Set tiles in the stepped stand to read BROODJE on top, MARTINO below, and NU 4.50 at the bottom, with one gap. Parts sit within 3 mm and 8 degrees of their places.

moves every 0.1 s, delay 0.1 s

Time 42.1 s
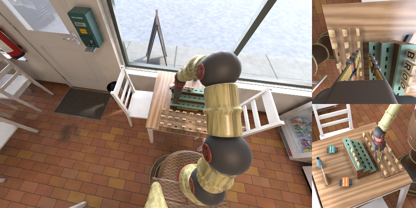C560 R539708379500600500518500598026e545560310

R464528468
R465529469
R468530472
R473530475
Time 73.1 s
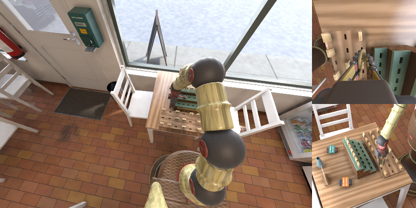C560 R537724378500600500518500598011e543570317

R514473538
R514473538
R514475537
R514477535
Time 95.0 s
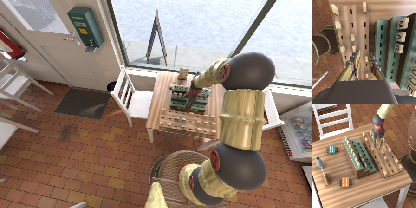C560 R564707363500600500518500598026e557554301

R495528453
R495529455
R496530457
R496530462
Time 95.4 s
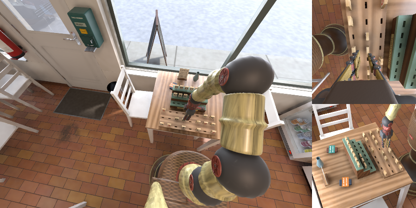C560 R562719345500600500518500598026e557556299

R497527470
R498521481
R500514490
hold
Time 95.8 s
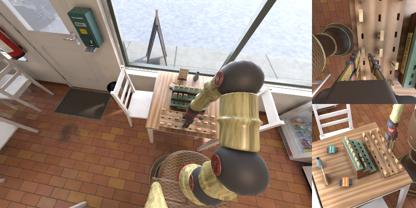C560 R561730335500600500518500598026e557561302

hold
hold
hold
R500508499
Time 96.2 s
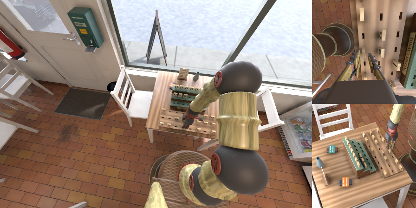C560 R561731335500600500518500598026e557563303

R500516499500500500474
R500516499
R501508500
R501502499
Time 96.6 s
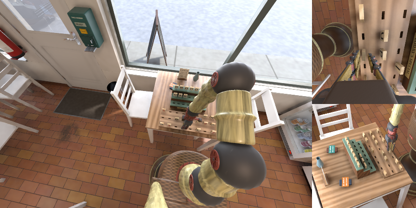C560 R561737335500600499518501598026e558567307

hold
hold
hold
hold
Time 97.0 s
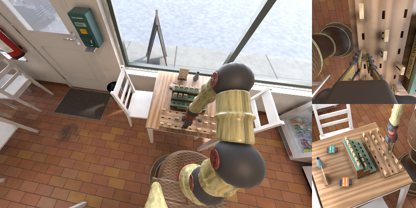C560 R561737335500600500518500598012e558567308

hold
R501493499
R501486499
R501478499
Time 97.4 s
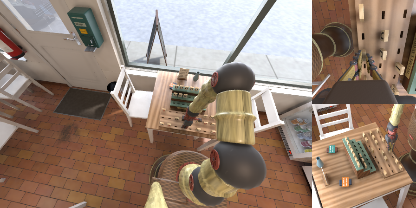C560 R561736335500600500518500598011e558567307

R501472500
R503469509
R507468521
R511471534
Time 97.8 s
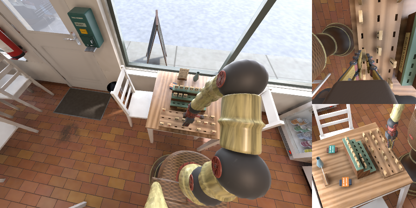C560 R562725337500600500518500598011e557559301

R513475542
R514478546
R515480547
R515481547
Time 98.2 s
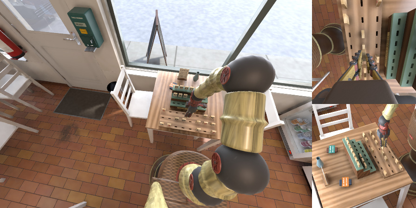C560 R567715354500600499518501598011e558556300

R514483547
R514484548501500500500
R515487548
R516488549
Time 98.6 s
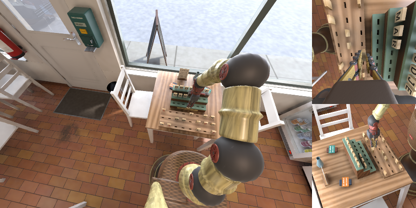C560 R572709374500600499518501598011e561559306

R516490549
R514493547
R513498542
R510504532
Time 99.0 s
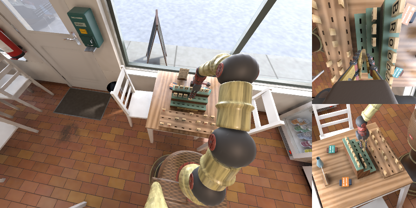C560 R578706394500600499518501598011e564566315

R507508520
R503508508
R501505502
hold
